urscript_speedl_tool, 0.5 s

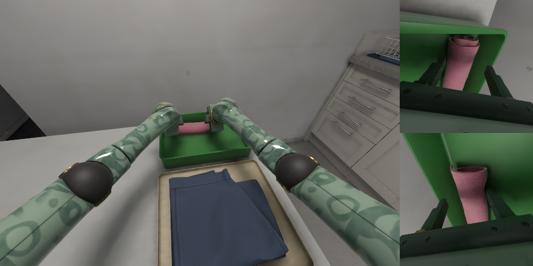R 45 468 590, -21 75 62, 13 65 -75, 74. L -115 465 567, -1 75 66, -12 -66 74, 75. Base. Head -6 42. Camera 524, 0 67 74, 100 0 0

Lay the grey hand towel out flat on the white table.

speedl(in_tool([-0.012, 0.005, -0.115, -0.22, 0.00, 0.02]), a=5) # right
rq_move(92) # right
speedl(in_tool([-0.006, -0.004, -0.117, 0.22, 0.01, -0.02]), a=5) # left
rq_move(91) # left
set_base([0.000, 0.000, 0.000])
set_head([0.00, 0.00])
